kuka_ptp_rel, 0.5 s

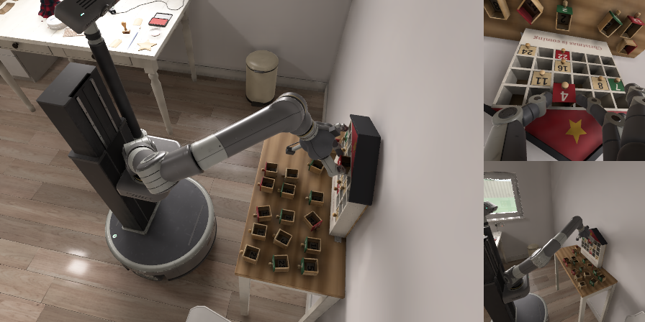R joints 50 51 101 71 -92 84 -91, 785 0 267, 65 14 -75, -17 98 4, 41, tips 0 -33 176, 30 112 167, 0 31 178, -30 112 167. Torso joints 463. Base. Camera 627 -616 1050, -14 56 -81, 97 24 -1

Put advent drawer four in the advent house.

PTP_REL {A1 -2.29, A2 -0.57, A3 -2.07, A4 -1.95, A5 -0.75, A6 0.10, A7 1.17}
GRIP(25.7)
SET_index({index_x 0.0, index_y 1.8, index_z -1.0})
SET_ring({ring_x 0.0, ring_y 1.5, ring_z -0.6})
